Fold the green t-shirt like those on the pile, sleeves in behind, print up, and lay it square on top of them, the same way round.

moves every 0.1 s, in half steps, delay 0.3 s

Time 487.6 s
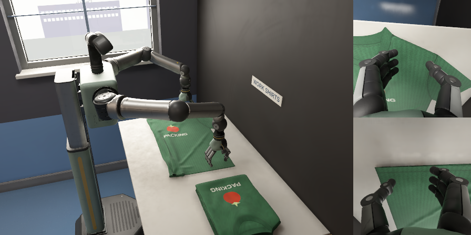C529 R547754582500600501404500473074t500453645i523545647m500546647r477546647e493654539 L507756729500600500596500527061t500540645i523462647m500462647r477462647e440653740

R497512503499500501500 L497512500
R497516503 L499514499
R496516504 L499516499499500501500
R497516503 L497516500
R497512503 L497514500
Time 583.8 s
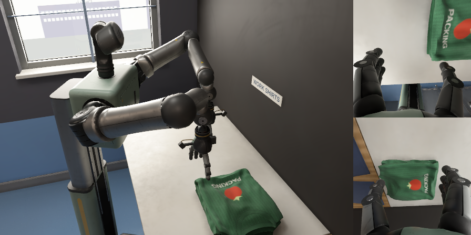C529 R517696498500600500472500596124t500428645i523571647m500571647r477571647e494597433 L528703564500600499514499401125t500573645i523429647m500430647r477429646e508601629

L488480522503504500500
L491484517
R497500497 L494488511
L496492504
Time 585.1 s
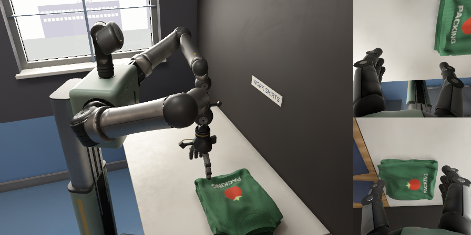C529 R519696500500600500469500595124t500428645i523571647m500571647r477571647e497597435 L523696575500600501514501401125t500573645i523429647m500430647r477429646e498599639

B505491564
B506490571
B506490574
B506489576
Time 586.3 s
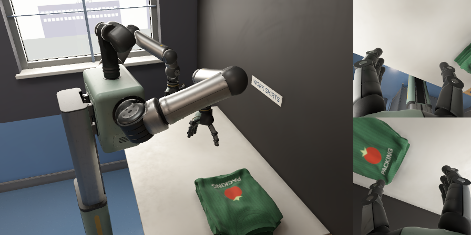C529 R523696553500600500421500561124t500428645i523571647m500571647r477571647e542597487 L485696618500600500567500426125t500573645i523429647m500430647r477429646e428599656

B501499513
hold
hold
hold
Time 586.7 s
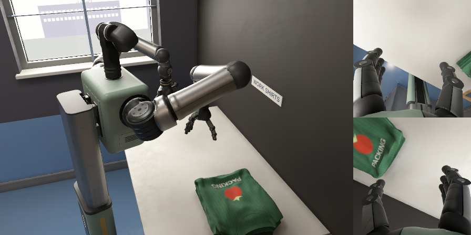C529 R521696560500600500416500555124t500428645i523571647m500571647r477571647e545597496 L478696622500600500573500431125t500573645i523429647m500430647r477429646e418599655

hold
R504500493t500501500i500499500m500498500r500499500
R510500487500502500500t500505500i500495500m500495500r500495500
R517500480500506500500t500508500i500492500m500492500r500492500
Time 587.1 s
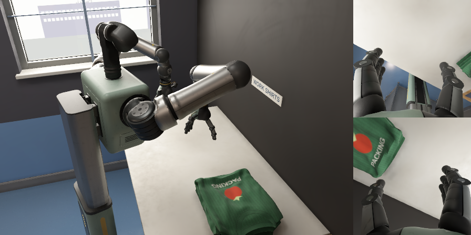C529 R521696560500600500416500555124t500428645i523571647m500571647r477571647e545597496 L478696622499600500573500431125t500573645i523429647m500430647r477429646e418599655

R527502473500508500500t500510500i500490500m500490500r500490500
R539504465500508500500t500509499i500490499m500489499r500490499
R547504457500510500500t500507499i500490499m500489499r500490499
R557506450500514500500t500506500i500490500m500489500r500490500
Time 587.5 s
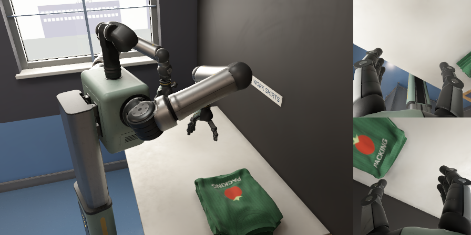C529 R525696557500600500418500557109t500435646i523563647m500563647r477563647e547598492 L478696622499600500573500431125t500573645i523429647m500430647r477429646e418599655

R564510443501516499500t500506500i500490500m500495500r500490500e509508438
R573512437501518499500t500507500i500495500m500494500r500495500e506510435
R577512433500520500500t500508500i500495500r500495500e505514434
R574514433500520500500t500502500i500499500m500499500r500499500e504518438
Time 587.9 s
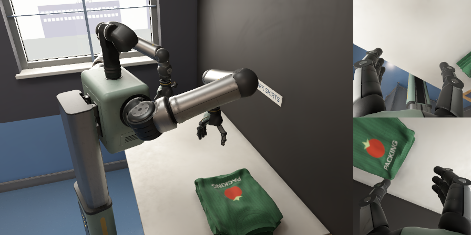C529 R538698547500600500424500565090t500443645i523551647m500550647r477551647e549599479 L478696622499600500573500431125t500573645i523429647m500430647r477429646e418599655

R574516436499520499500t500504500i500495500m500496500r500495500e502518445
R571518439499518499500t500499500i500499500m500499500r500499500e501518455
R570520440500520500500t500503499r500499500e499516459
R569522441500520500500t500503500i500499500m500498500r500499500
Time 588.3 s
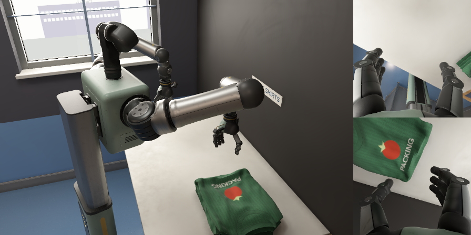C529 R555701534500600500435500576082t500447645i523547647m500547646r477547647e550603465 L478696622499600500573500431125t500573645i523429647m500430647r477429646e418599655

R567522443499520499500t500512500i500494500m500494500r500494500
R564522446499520499500t500502500i500501500m500500501r500501500
R563524447500520497500t500501500i500502500m500501500
R560526450500520497500i500503500m500503500r500503500
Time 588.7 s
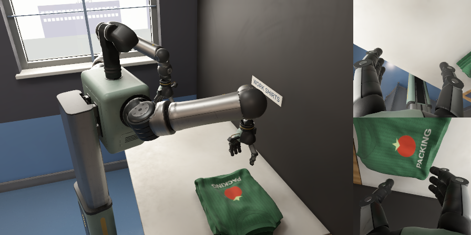C529 R570706521499600500447500585075t500451645i523544647m500545646r477545647e550607456 L478696622499600500573501431125t500573645i523429647m500430647r477429646e418599655

R559528451500520500500
R556528454500520500500
R553528457499518499500
R551530458500520497500
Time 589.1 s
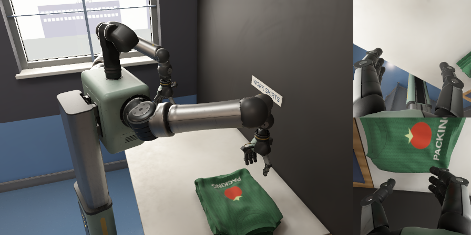C529 R584712511499600500460499592075t500453645i523546647m500546647r477546647e550612452 L478696621499600500573501431125t500573645i523429647m500430647r477429646e418599655

R551532458500520497500
R547532460500520500500
R547534462500520500500
R541532468499518499500
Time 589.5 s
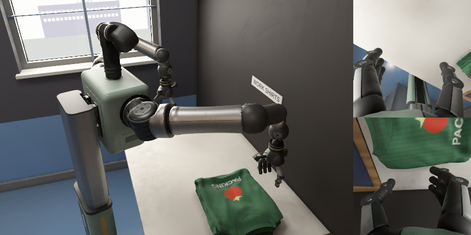C529 R597719502500600500474500597075t500453645i523546647m500546647r477546647e551617451 L478696622499600500573501431125t500573645i523429647m500430647r477429646e418599655

R536532471500516497500e505540517
R529526478500514497500e506538511
R523524478500512500500e507532518
R519518485500510500500
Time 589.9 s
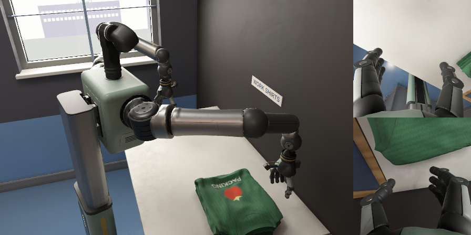C529 R607727495500600500488500599075t500453645i523546647m500546647r477546647e552623454 L478696622499600500573501431125t500573645i523429647m500430647r477429646e418599655

R511514489499508499500
R507508493
R504504496501502499500
R500500497501502499500
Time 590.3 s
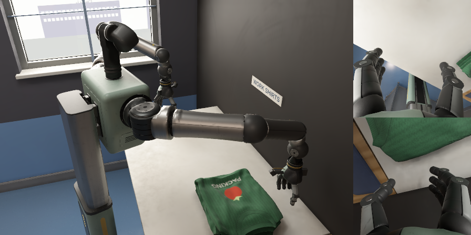C529 R611731491500600500496500600075t500453645i523546647m500546647r477546647e553628457 L478696621499600500573501431125t500573645i523429647m500430647r477429646e418599655

hold
hold
hold
hold
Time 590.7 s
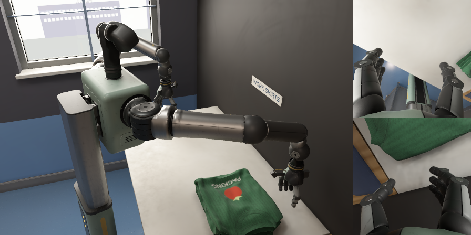C529 R612732491500600500497500600075t500453645i523546647m500546647r477546647e553629457 L478696621499600500573501431125t500573645i523429647m500430647r477429646e418599655

hold
R497496503
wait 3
R496502501
R496508501
